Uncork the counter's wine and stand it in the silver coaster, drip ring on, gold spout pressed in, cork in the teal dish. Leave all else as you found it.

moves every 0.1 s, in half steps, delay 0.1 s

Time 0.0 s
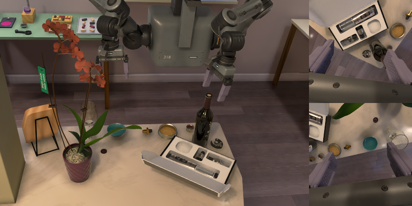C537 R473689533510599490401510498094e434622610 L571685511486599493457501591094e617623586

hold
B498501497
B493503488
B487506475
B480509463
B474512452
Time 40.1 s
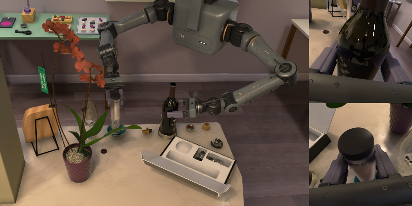C537 R473741556519546413402500479049e448715690 L534749564402520507507500600075e666696574

hold
L500500500
hold
hold
R500502500498500499500 L502500501
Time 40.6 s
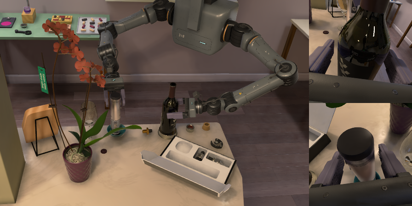C537 R473742556519546414402500479066e448715690 L534749564402520507507500600094e666696574

R500512500494500498500 L506486500499500498500
R500522500490500499500 L511470497
R499528502486500498500 L516454496501500498500
R499530502487500496500 L519442497501500496500
R499526502488500497500 L522436496
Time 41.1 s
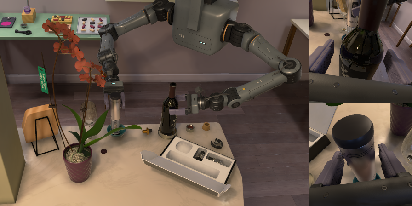C537 R473747556520539410402500479066e449719693 L537741563403522507507500600094e670693576

R500518500490500499460 L523436492499500498500
R500510500496500501460 L523436486499498496500
R500504500500500500460 L524438482501496496500
R498498499 L525438476501496498500
R500498500500500500461 L525440472501496498500
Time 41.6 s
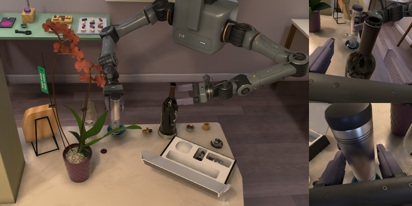C537 R473750556520534408402500478052e450723695 L543724560403525505505500600094e680687582

L521440471499494496500
R500498500 L516440467499492496474
R500492500 L509438467501492496500
R498482499 L505436466501492496500
R496472501 L500438465499492496500e493474496
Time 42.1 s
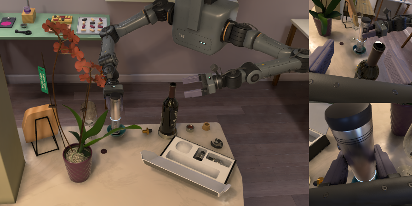C537 R473749556520534408402500479049e450723695 L548707551404529499499500600094e684684585

R493472502 L494438463499492496500e486472490
R491474504 L489438464499492496500
R491476504 L490442462501492496500
R493484502 L488446461501492496500
R496492501 L488450463499494496500
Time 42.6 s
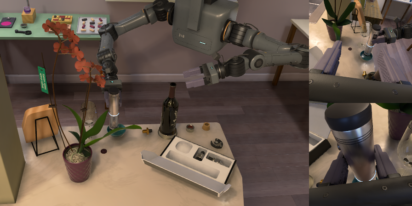C537 R471743557520534408402499479049e449720696 L546691541406532492491500600068e680678583

L490458470499494498500
L494468477
L497484487501498498500
hold
R500498500
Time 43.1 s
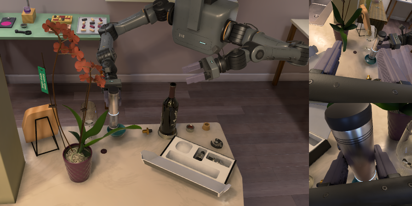C537 R470742557520534408402499479049e449720696 L544682535407535488488500599068e675673580

L500500500
hold
hold
hold
hold
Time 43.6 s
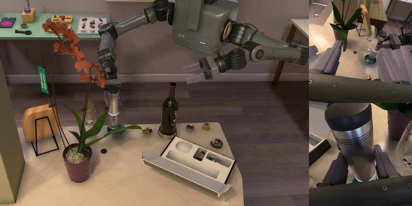C537 R470742557520534408402499479049e449720696 L544682535407534488488500599068e675673580

hold
hold
hold
hold
hold
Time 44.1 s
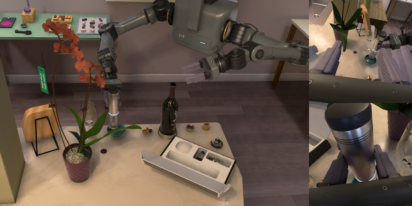C537 R470742557520534408402499479049e448720696 L544682535407534488488500599068e675673580

hold
hold
hold
hold
hold
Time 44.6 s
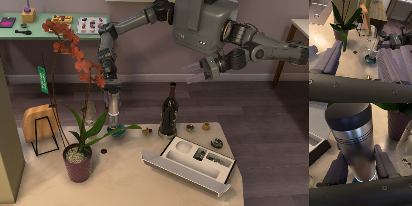C537 R470742557520534408402499479049e449720696 L544682535407534488488500599068e675673580

hold
hold
hold
R499498502 L500500500
L501502502
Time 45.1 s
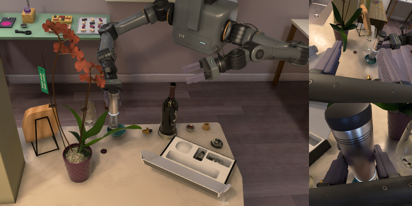C537 R470742557520534408402499479049e449720696 L544682535407534488488500599068e675673580

hold
L500500500
hold
hold
hold
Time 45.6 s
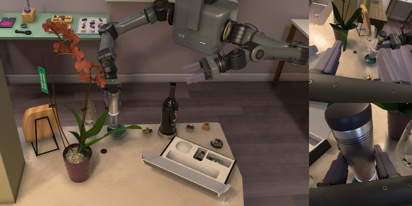C537 R470742557520534408402499479049e448720696 L544682535407534488488500599068e675673580

hold
hold
hold
hold
R509494496
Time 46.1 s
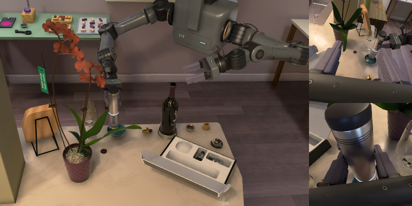C537 R470742557520534408402499479049e448720696 L544682535407534488488500599068e675673580

R519490491
R531484486
R536480483
R543472479
R546466478
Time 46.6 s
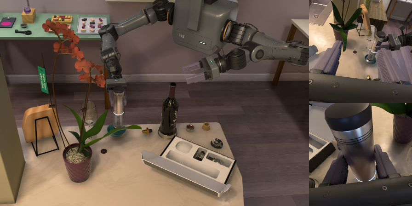C537 R478739554520534408402500479049e449720693 L544682535407534488488500599068e675673580

R552452477
R557442477
R560432473
R562428472498502499500
R564428470
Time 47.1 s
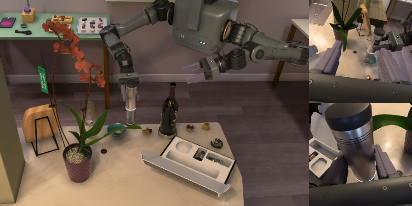C537 R493724547520534408402499479049e452716682 L544682535407534488488500599068e675673580

R564434470
R564442470
R566450471 L498500499500500500504
R569458470500502500500 L488504499
R569462470 L478510496
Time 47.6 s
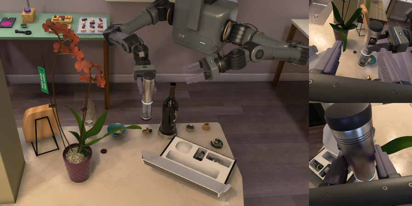C537 R511708539519534408402500480049e459709667 L544683535407534488488500599068e675673580

R567466469 L468512495
R562468472 L464514494
R552474477 L462514495
R542478483 L462514495
R521488491 L464512494
